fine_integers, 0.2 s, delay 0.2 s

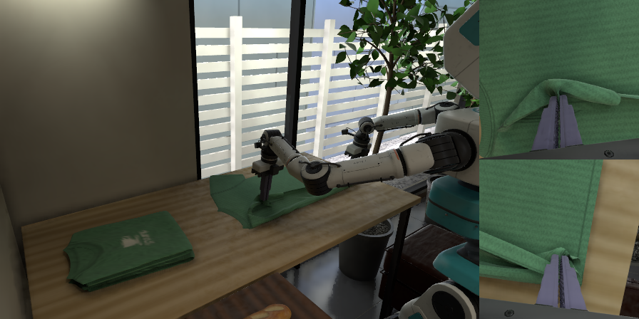R 598 -1 34, 19 5 -98, 25 -97 0, 4. L 562 467 39, 12 3 -99, 25 -97 0, 4. Base. Camera -490 1043 658, 85 -38 -36, -40 -91 0
59818,-131,3416,-30788,-3969,-2989,378,56163,46736,3917,-30965,-3956,-1912,402,0,0,0

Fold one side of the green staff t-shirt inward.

58644,-444,4911,-30896,-3984,-2526,83,53716,46057,7002,-31021,-3949,-1352,197,0,-1,0
